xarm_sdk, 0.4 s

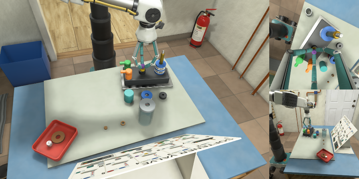R 460 104 904, 0 0 -100, 99 -11 0, 13, tips 0 -12 199, 11 7 199, -12 7 199. Base. Camera 1054 -147 1484, -61 23 -76, 30 95 5
arm.set_servo_cartesian([460.1, 104.5, 903.9, 180.0, 0.0, 84.0])
arm.set_gripper_position(64)
arm.move_thumb(0.0, -12.5, 198.7)
arm.move_index(10.7, 6.7, 198.7)
arm.move_middle(-11.9, 7.2, 199.2)
base.move(0.0, 0.0, 0.0)

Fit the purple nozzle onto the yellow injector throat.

arm.set_servo_cartesian([460.7, 104.4, 899.8, 179.9, 0.0, 84.0])
arm.set_gripper_position(0)
arm.move_thumb(0.0, -6.8, 197.0)
arm.move_index(2.6, 1.8, 195.8)
arm.move_middle(-3.8, 2.0, 196.2)
base.move(0.0, -0.1, 0.0)
